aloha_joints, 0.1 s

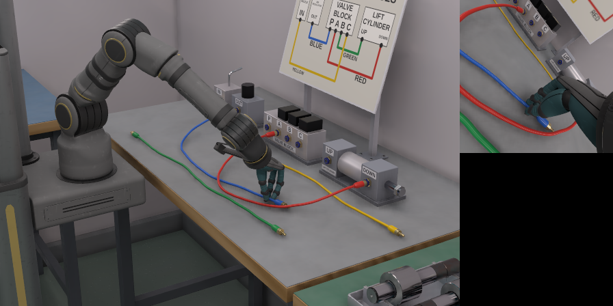R joints 73 35 17 96 38 44 -97, 382 -341 875, 0 0 -100, 98 20 0, 2, tips 13 28 106, 21 43 106, 6 44 107. Torso joints 516. Base. Camera -462 -1636 1617, 46 80 -38, 87 -50 -1
[1.268, 0.613, 0.291, 1.668, 0.660, 0.770, -1.702, 0.03, 0.013, 0.028, 0.106, 0.021, 0.043, 0.106, 0.006, 0.044, 0.107, 0.516, 0.000, 0.000, 0.000]

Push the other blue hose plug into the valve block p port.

[1.279, 0.566, 0.309, 1.744, 0.683, 0.745, -1.719, 0.00, 0.013, 0.043, 0.102, 0.019, 0.037, 0.104, 0.005, 0.039, 0.104, 0.516, 0.000, 0.000, 0.000]
